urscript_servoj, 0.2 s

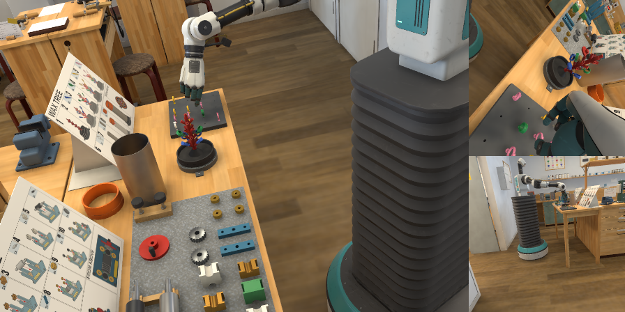R joints -4 73 87 92 -62 -73, 395 -570 942, 13 -30 -94, 51 84 -20, 13, tips 15 27 124, 15 66 126, 6 43 74, -10 40 66, -21 39 60. Torso joints 413. Base. Camera 870 633 1657, -34 -72 -60, -83 53 -16
servoj([-0.0684, 1.2800, 1.5215, 1.6031, -1.0776, -1.2802])
rq_move(220)
set_thumb([0.015, 0.027, 0.124])
set_index([0.015, 0.066, 0.126])
set_middle([0.006, 0.043, 0.074])
set_ring([-0.010, 0.040, 0.066])
set_little([-0.021, 0.039, 0.060])
set_torso([0.413])
set_base([0.000, 0.000, 0.0000])

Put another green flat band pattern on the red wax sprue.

servoj([0.1056, 1.1766, 1.2912, 1.7310, -1.3062, -1.5220])
set_index([0.015, 0.066, 0.125])
set_ring([-0.010, 0.040, 0.065])
set_little([-0.021, 0.039, 0.059])
set_base([0.000, 0.000, 0.0001])
